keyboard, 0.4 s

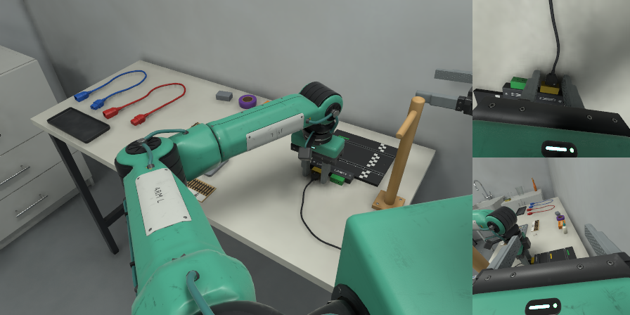R 370 394 652, -77 11 63, 64 5 77, 110. L 143 616 639, 2 100 3, -80 0 60, 38. Camera 1433, -5 65 76, 100 8 0

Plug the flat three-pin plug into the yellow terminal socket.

L> a7 r36 s9 i5 l1 z3
